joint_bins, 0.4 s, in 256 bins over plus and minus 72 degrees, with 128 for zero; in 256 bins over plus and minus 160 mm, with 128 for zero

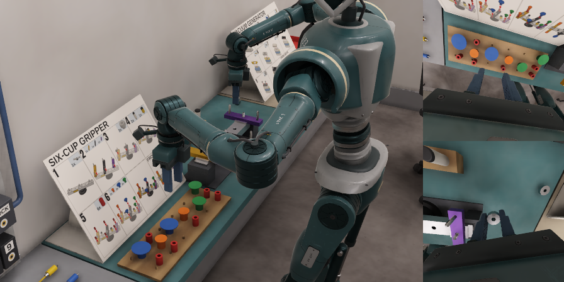R joints 84 48 -102 102 -98 75 -145, 452 -219 101, 1 -1 -100, 36 -93 1, 26. L joints -28 81 26 121 -98 92 -152, 324 420 171, 0 0 -100, 2 -100 0, 40. Torso joints 492. Base. Camera -351 1486 1027, 40 -76 -50, -88 -47 0

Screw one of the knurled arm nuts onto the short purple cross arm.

133 119 131 148 130 136 123 0 128 128 128 128 128 128 128 92 128 128 128 128
